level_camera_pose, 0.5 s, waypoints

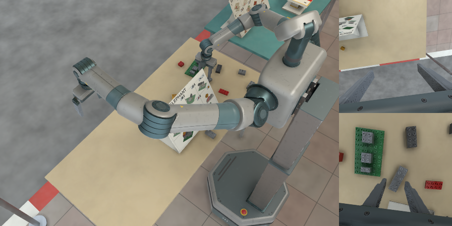R 163 1583 1312, 0 100 0, 84 -1 -55, 54. L -376 1083 762, -16 98 13, -63 0 -78, 128. Base. Camera 1658, -4 84 54, 100 4 0
R541896578500600500584499445054 L406771440484598513437500422128 B500500500

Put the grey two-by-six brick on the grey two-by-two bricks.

R543902576501600500563499422054 L406771440483598513437500422128
